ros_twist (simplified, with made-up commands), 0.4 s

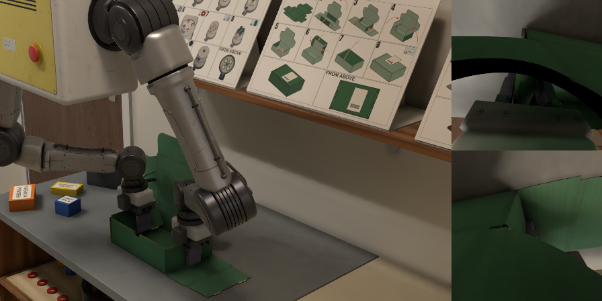R 265 -98 15, 1 0 -100, -1 -100 0, 3. L 258 113 36, 6 -3 -100, -1 -100 3, 38. Base. Camera -735 -1294 855, 64 69 -34, 74 -68 1

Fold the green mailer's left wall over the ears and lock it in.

right_twist: {linear: {x: 0.000, y: 0.000, z: 0.000}, angular: {x: 0.00, y: 0.00, z: 0.00}}
right_gripper: {position: 0.000}
left_twist: {linear: {x: 0.000, y: 0.025, z: -0.005}, angular: {x: 0.05, y: 0.07, z: 0.00}}
left_gripper: {position: 0.014}
cmd_vel: {linear: {x: 0.000, y: 0.000}, angular: {z: 0.000}}
